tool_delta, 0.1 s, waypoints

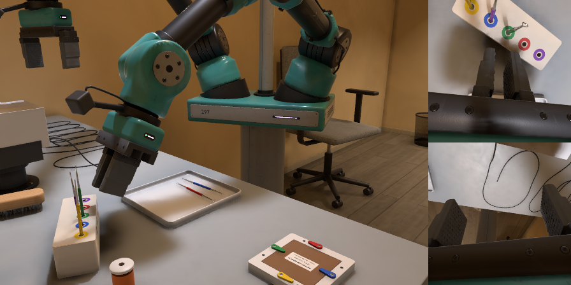R -339 40 755, 0 100 0, -91 0 41, 94. L -160 205 488, -39 86 -34, -66 0 75, 15. Camera 293, -1 28 96, 100 2 0

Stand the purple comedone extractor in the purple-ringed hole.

R500500500 L518484518499503500500
